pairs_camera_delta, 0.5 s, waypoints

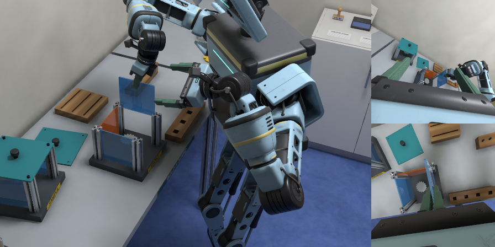R -178 -142 1856, -33 66 67, 37 -56 74, 5. L -51 -109 1417, -85 -8 52, 34 -83 44, 110. Base. Camera 1325, 3 -78 -62

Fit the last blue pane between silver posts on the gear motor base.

R: position x=-2 y=+51 z=+39 rotation rx=+0.0 ry=+0.0 rz=+0.0 grip=-5 | L: position x=+0 y=+0 z=+0 | base forward=+0 left=+0 turn_left=+0.0
